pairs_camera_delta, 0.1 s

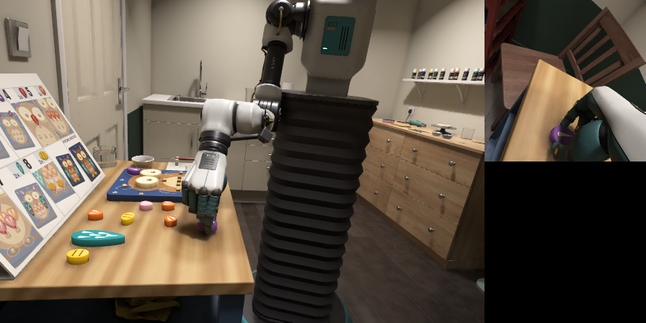R -63 120 571, -9 96 28, -11 27 -96, 12, tips 15 26 125, 15 64 125, 7 43 71, -10 40 62, -21 40 56. Base. Camera 305, 9 -95 -28

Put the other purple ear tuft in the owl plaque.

position x=-8 y=-31 z=-1 rotation rx=+0.1 ry=-1.1 rz=+0.1 grip=-12 thumb thumb_x=+1 thumb_y=+10 thumb_z=-2 index index_x=+1 index_y=-9 index_z=-2 middle middle_x=+0 middle_y=+0 middle_z=-2 ring ring_x=+0 ring_y=+0 ring_z=-2 little little_x=+0 little_y=+0 little_z=-2 | base forward=+0 left=+0 turn_left=+0.0
